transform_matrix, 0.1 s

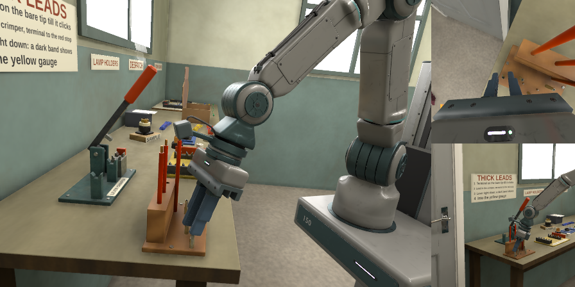R 551 89 57, 35 7 -93, 18 -98 0, 20. Base. Camera 668 482 312, -33 -91 -26, -94 32 10
matrix: 0.917 0.183 0.354 0.551 0.169 -0.983 0.070 0.089 0.360 -0.004 -0.933 0.057; gripper: 0.020
base: 0.000 0.000 0.000

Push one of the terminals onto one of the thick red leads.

matrix: 0.918 0.183 0.353 0.551 0.169 -0.983 0.069 0.089 0.360 -0.004 -0.933 0.044
base: 0.000 0.000 -0.001
